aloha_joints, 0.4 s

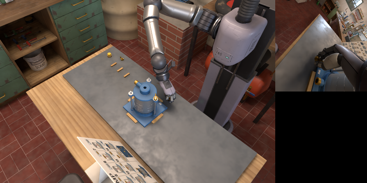R joints 122 52 41 119 -61 -27 -34, 417 -71 920, 0 0 -100, 27 96 0, 8, tips 13 29 104, 20 50 105, 5 49 106, -8 36 47. Torso joints 782. Base. Camera 937 292 1755, -41 -47 -78, -73 68 -3
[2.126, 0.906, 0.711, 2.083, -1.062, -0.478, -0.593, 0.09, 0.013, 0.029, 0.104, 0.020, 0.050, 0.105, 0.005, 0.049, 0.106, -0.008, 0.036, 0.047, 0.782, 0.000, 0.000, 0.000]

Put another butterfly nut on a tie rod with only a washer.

[2.229, 1.024, 0.903, 1.970, -0.835, -0.874, -0.806, 0.00, 0.013, 0.042, 0.099, 0.019, 0.044, 0.103, 0.004, 0.041, 0.102, -0.008, 0.036, 0.047, 0.783, 0.000, 0.000, 0.000]
